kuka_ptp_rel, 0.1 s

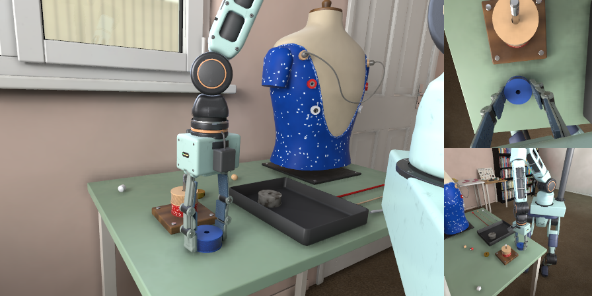R joints 46 39 28 130 -52 22 -127, 366 -127 23, 0 0 -100, -44 -90 0, 56. Torso joints 325. Base. Camera 155 323 286, 38 -90 -21, -92 -39 4

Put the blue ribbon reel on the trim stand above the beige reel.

PTP_REL {A1 1.04, A2 -0.77, A3 1.16, A4 0.22, A5 0.91, A6 0.77, A7 -0.89}
GRIP(46.8)
